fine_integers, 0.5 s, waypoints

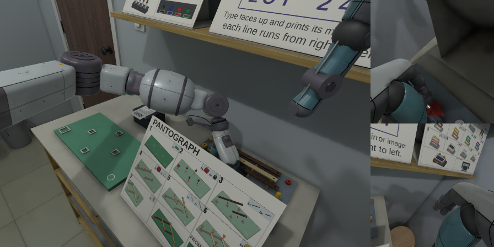R 591 -99 521, 0 -1 -100, 87 -50 0, 119, tips 21 -14 152, 30 130 154, 6 130 155. L 739 180 42, 0 0 -100, 7 100 0, 12, tips 22 -35 153, 24 -81 155, 8 -54 81. Base. Camera 334 -136 609, 48 66 -58, 83 -56 6
59111,-9885,52143,27168,15684,-104,11900,2130,-1358,15191,2992,12958,15360,577,13027,15451,73888,18002,4240,-1089,-31352,-73,1165,2155,-3532,15323,2383,-8100,15504,847,-5375,8077,0,0,0

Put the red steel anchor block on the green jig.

59031,-9881,52164,27166,15680,-99,11900,2124,-1353,15192,2996,12954,15362,572,13023,15453,69104,28460,8464,-142,-31358,-22,0,2251,-4415,15126,2503,-7146,15285,846,-5476,7949,2,-16,1
